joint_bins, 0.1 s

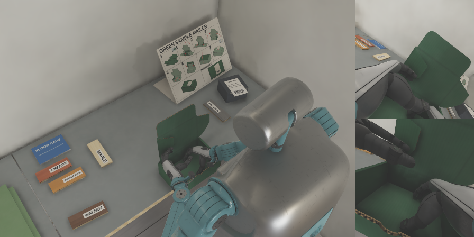R joints 30 29 -74 108 -6 -59 95, 392 -18 840, 8 41 -91, 100 -6 6, 73, tips 15 2 124, 21 90 126, 4 90 125. L joints 3 32 -49 114 126 29 -21, 409 38 957, 43 -88 -21, -90 -44 0, 71, tips 15 -3 125, 21 -89 126, 4 -89 126. Torso joints 387. Base. Camera -261 593 2181, 51 -41 -75, -62 -79 1

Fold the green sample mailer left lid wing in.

128 128 128 128 128 128 128 182 128 128 128 128 128 128 128 128 128 128 129 128 128 128 127 128 191 128 128 128 128 128 128 128 128 128 128 128 128 128
